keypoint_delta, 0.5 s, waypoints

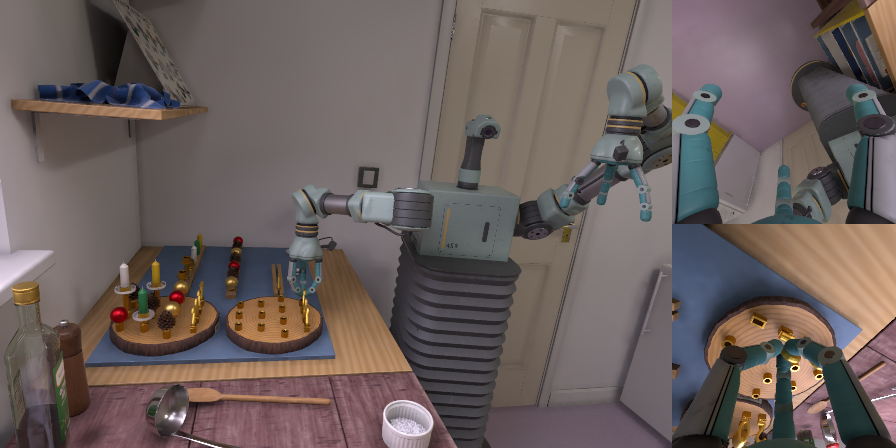R -48 468 1001, 2 99 -12, 18 -12 -98, 3, tips 0 -10 146, 8 5 146, -8 4 146. L 587 150 859, 0 100 0, -100 0 1, 142, tips 0 82 147, 71 -41 147, -71 -41 147. Base. Camera 568, 2 27 96, 100 -8 0

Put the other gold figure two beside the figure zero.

R499501501499502511503499489t500495500i505503499m495503499 L500500500 B500500500
